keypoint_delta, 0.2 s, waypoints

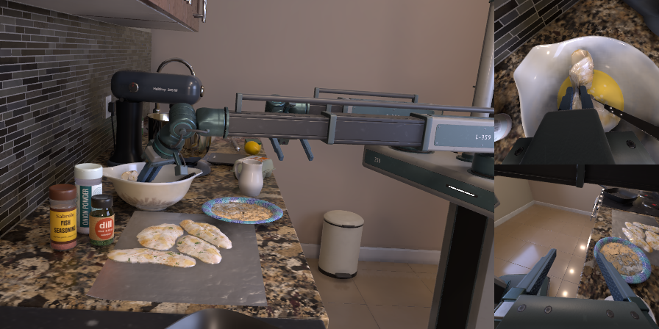R 160 282 1357, 24 48 -85, -96 0 -27, 80. L -250 359 1215, -47 80 38, 63 0 77, 14. Camera 419, 2 23 97, 100 -7 0

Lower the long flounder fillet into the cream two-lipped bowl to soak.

R500500500 L500500501497501495503501502
